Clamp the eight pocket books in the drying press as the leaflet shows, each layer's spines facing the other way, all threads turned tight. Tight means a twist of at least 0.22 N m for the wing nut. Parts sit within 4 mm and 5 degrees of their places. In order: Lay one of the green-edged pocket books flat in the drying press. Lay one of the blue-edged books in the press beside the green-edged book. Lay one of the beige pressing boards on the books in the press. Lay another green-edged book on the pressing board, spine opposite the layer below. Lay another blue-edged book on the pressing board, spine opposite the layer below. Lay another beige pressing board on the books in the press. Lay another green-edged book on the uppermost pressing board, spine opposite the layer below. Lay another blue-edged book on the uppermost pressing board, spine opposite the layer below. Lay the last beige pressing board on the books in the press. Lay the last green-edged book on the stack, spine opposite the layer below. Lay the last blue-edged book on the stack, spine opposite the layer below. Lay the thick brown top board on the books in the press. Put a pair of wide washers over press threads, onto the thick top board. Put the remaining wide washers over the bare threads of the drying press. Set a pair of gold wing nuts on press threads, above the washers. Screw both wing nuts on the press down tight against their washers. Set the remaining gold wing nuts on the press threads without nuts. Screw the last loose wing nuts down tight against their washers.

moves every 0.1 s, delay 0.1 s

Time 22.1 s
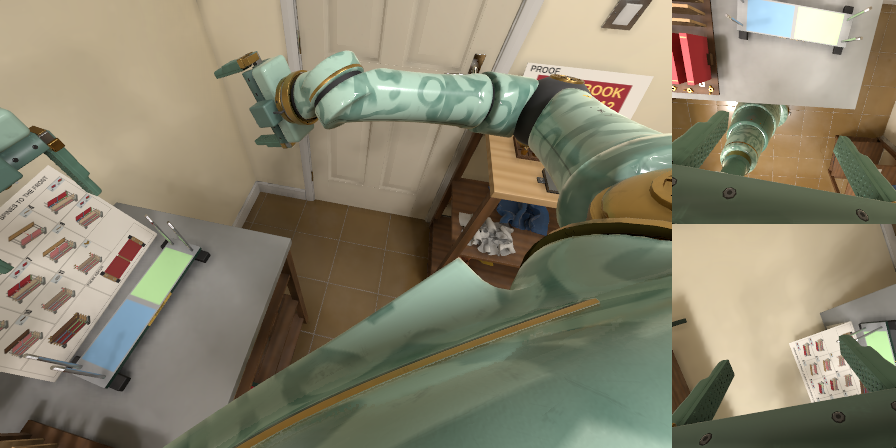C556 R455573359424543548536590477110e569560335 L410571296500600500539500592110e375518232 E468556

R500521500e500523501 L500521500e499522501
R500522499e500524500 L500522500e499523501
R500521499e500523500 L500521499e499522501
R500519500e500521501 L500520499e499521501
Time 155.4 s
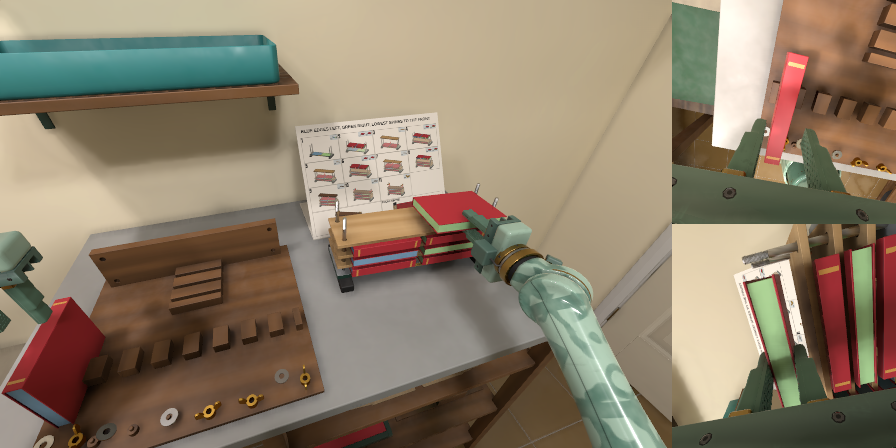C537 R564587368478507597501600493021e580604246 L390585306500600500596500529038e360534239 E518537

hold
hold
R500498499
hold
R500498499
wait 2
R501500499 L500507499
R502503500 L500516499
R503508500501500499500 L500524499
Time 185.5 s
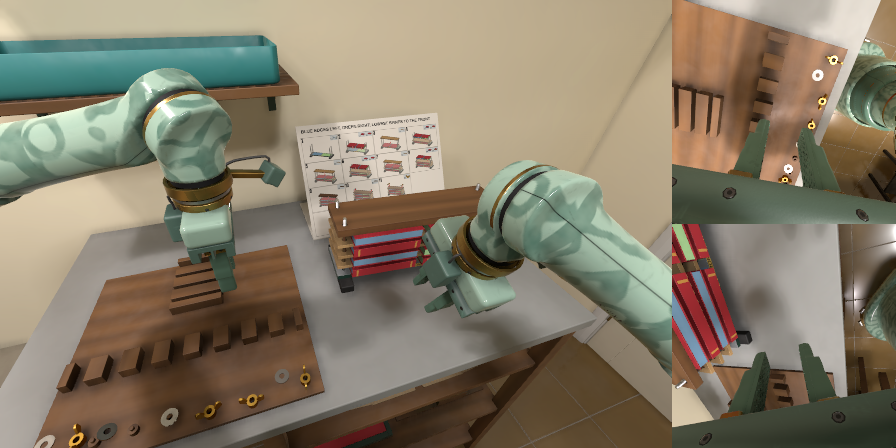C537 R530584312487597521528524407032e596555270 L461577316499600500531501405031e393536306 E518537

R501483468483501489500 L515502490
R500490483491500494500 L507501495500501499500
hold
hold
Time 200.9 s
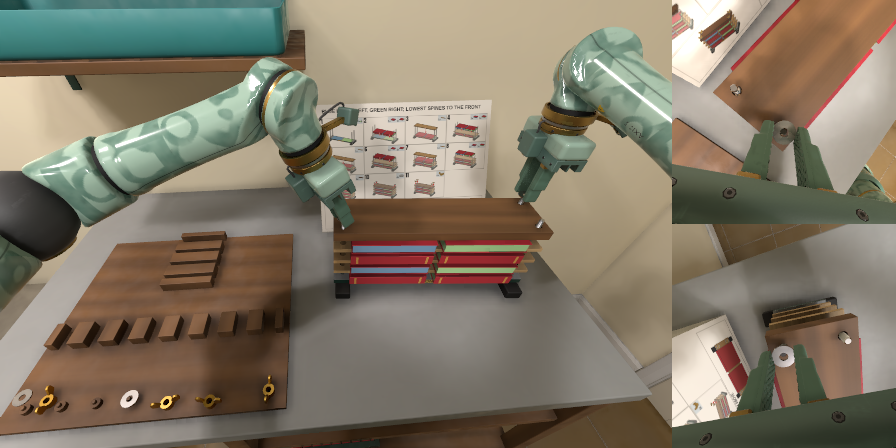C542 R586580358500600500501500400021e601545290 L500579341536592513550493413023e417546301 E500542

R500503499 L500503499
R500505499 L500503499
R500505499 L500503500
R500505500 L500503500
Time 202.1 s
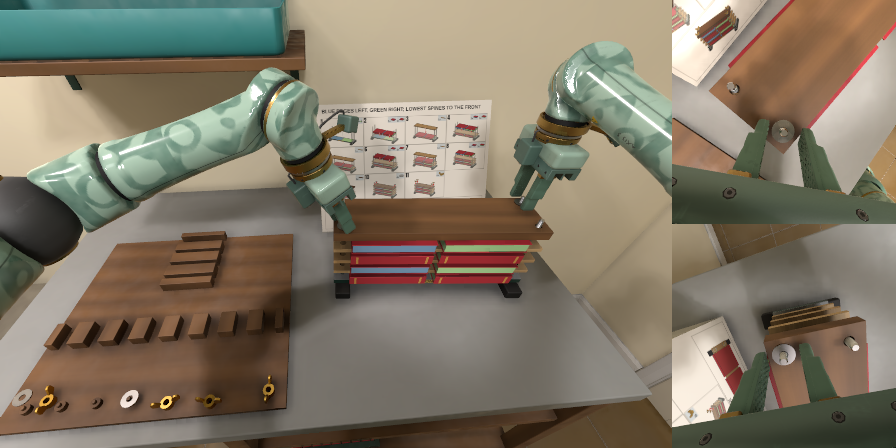C542 R586584358500600500501500400032e601547290 L500581341536592513550493413032e417547301 E500542

hold
R500497500 L500498499
R500493500 L500495499
R495488498500501500500 L499491499
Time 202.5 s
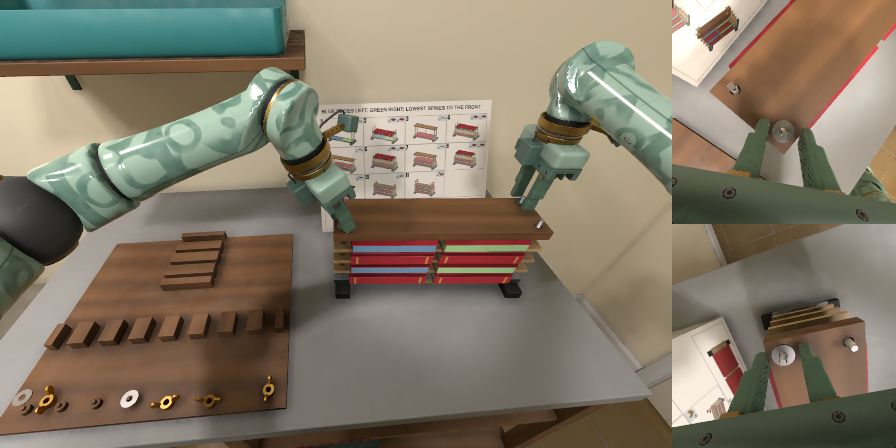C542 R586583358500600500501500400032e601547290 L500581341536592513550493413032e417546301 E500542

R487484497500504500500 L499487499500499500500
R472485494500509500500 L494487495498494501500
R455490491500515500500 L488490490494488502500
R445496486500519500500 L480494485491481502500
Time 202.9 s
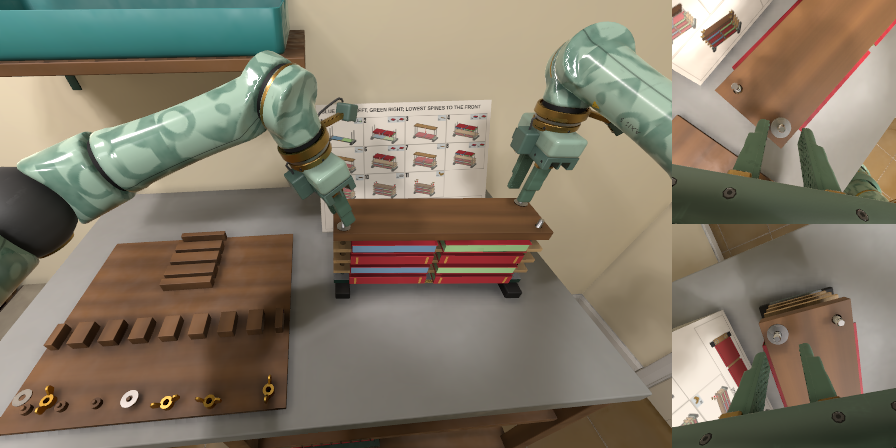C542 R580578357500600500494500400032e600543290 L499577340535593513553492415032e417544301 E500542

R439498482500521500500 L474499480489474503500
R438498478500522501500 L471501476489470504500
R439498474500522501500 L471501475489469505500
R441498470499523501500 L471501475489469505500
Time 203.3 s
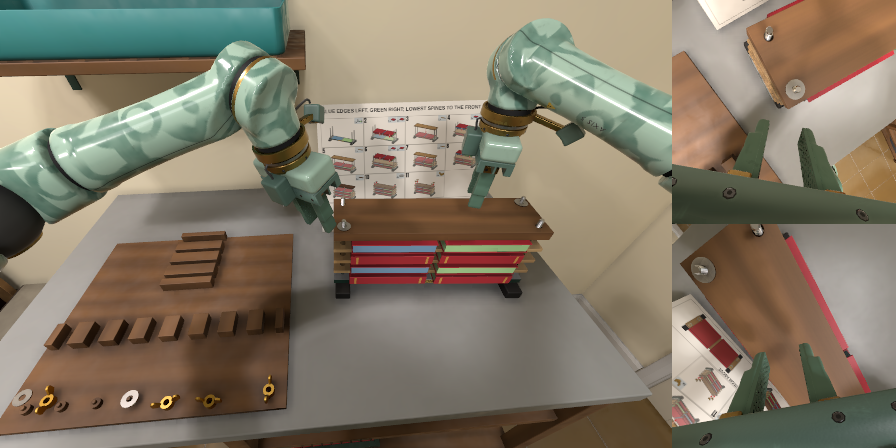C542 R552576348501600501461501408032e595538294 L487576331526596510582483446032e407543298 E500542

R443498468499523501500e482488509 L472500475490469505500e483503493
R445498464499523501500e480488509 L472500475491469506500
R447499460499524501500 L472500475491469506500
R451498457500525501500 L472499475493469506500
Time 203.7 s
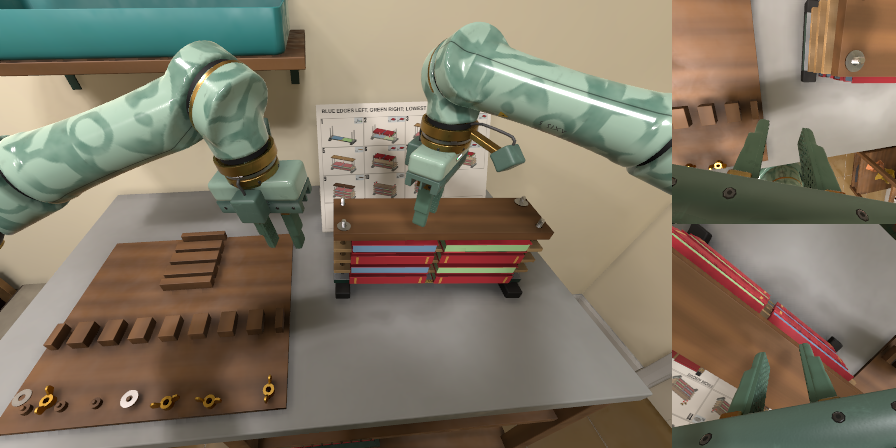C542 R531576336501600500435501424032e589533296 L477576322517598507598484485032e402544295 E500542

R453498454500525500500 L472499473494468507500
R457498452500525500500 L473498474494469507500
R461498451499525501500 L475498476495470507500
R471498459499521501500e479485502 L480498480496475506500
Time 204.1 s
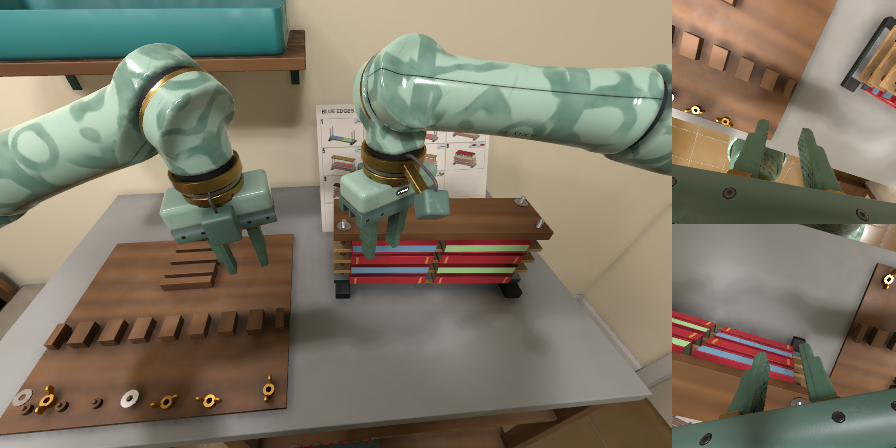C542 R508576315501600501410501457032e577521299 L463576310505600503592494538032e393543290 E500542

R481499471499514501500e487491501 L487498486498483504500
R490499484499507501500 L493499492498491502500
R496499494 L498500497499497501500
hold
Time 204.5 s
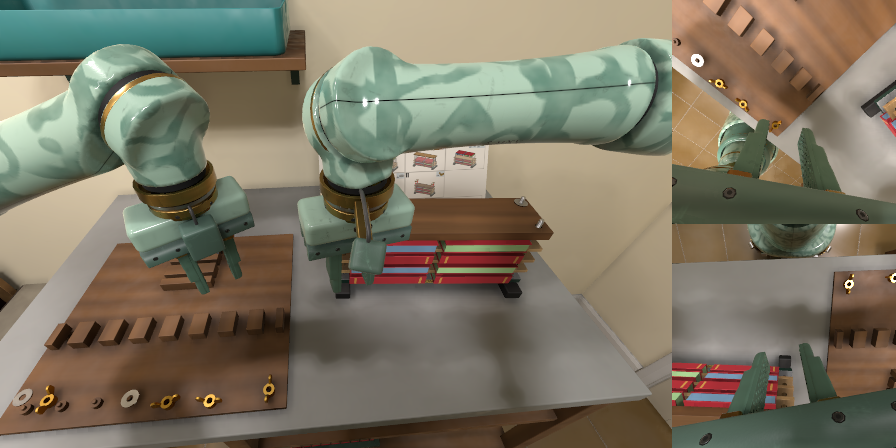C542 R501575304500600500403500474032e572518299 L458575305501600500582499557032e391543289 E500542

R500500499500500500500
L500499499
hold
R500499500 B500501500
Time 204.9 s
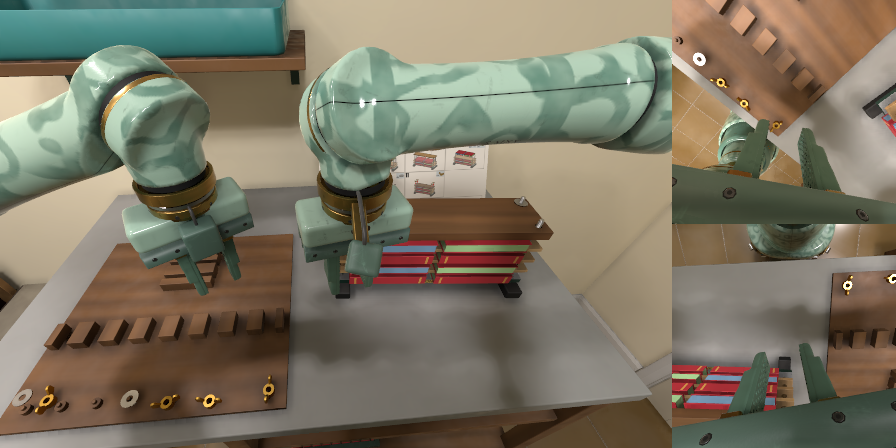C542 R501575304500600500403500474032e572518299 L458576305500600500582500557032e391543289 E500542

B498506500
B496513500
B495520500
B494526500
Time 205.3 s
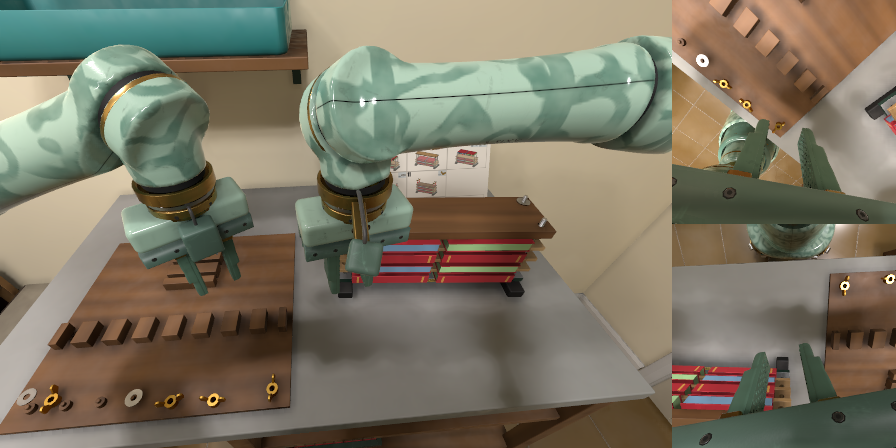C542 R501575304500600500403500474032e572518299 L458575305500600500582500557032e390543289 E500542

B492531500
B491536500
B489541500
B488545500
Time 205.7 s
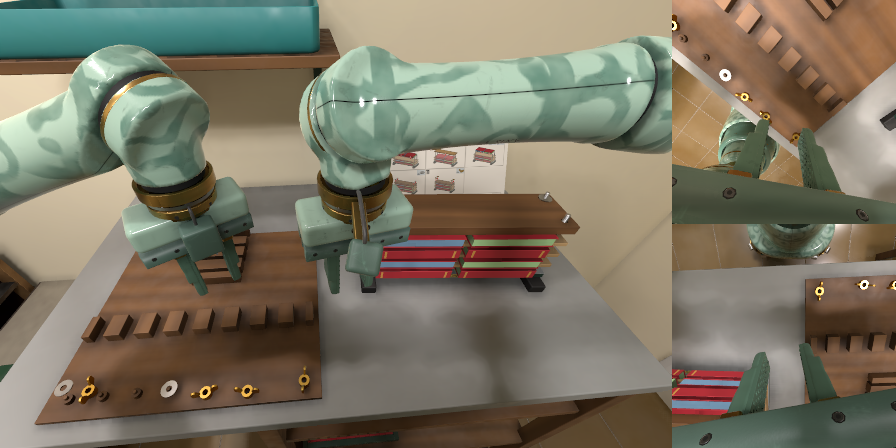C542 R501575304500600500403500474032e572518299 L458575305500600500582500557032e390543289 E500542

B488548500
B487549500
B487551500
B487551500
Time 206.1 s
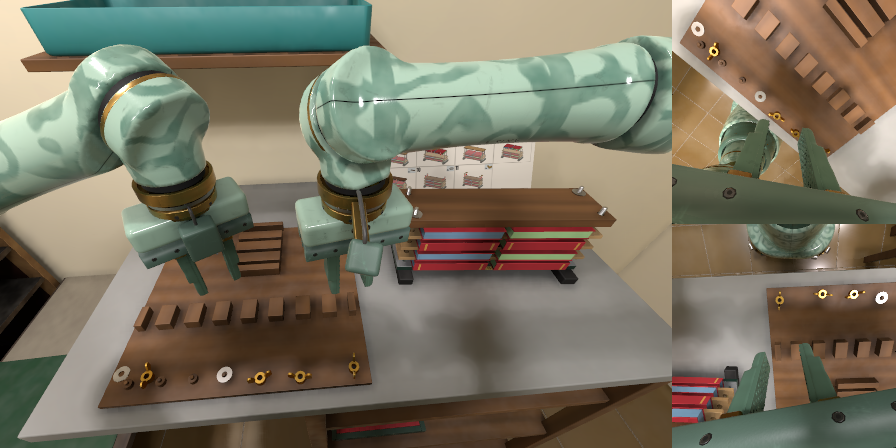C542 R501575304500600500403500474032e570518298 L458576305500600500582500557032e388543288 E500542

B487550500
B487548500
B488546500
B489543500
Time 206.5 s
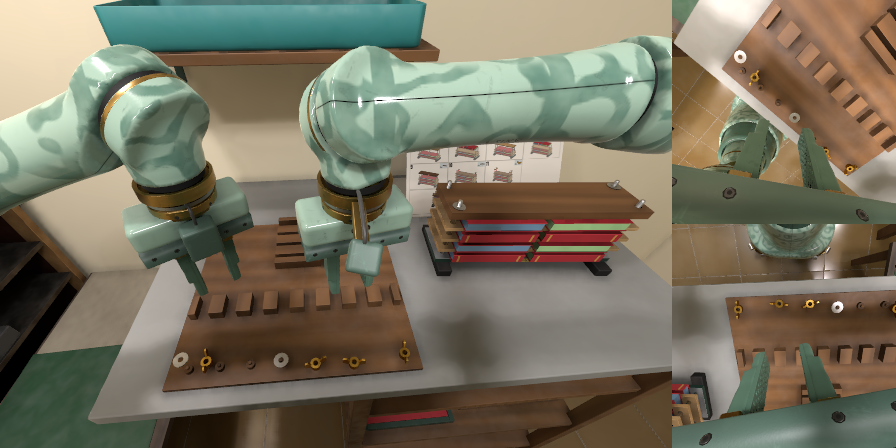C542 R501575304500600500403500474032e572518299 L458575305500600500582500557032e391543289 E500542

B490538500
B491534500
B493528500
B494522500
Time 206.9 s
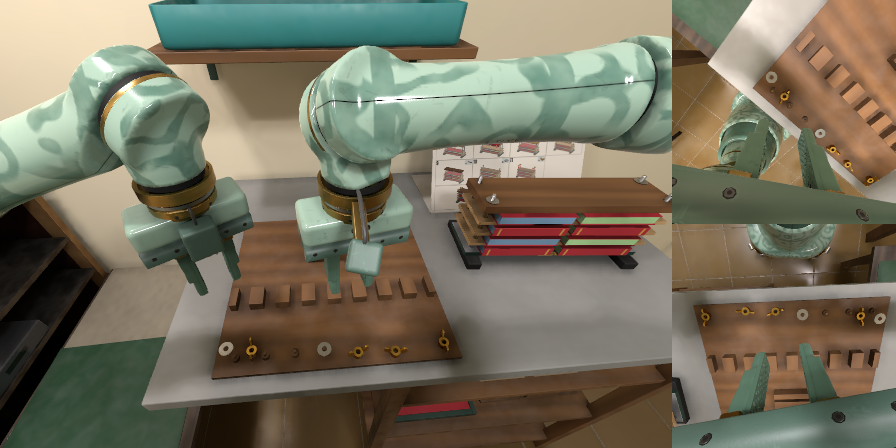C542 R501575304500600500403500474032e573518299 L458575305500600500582500557032e391543289 E500542

B496516500
B498509500
hold
hold
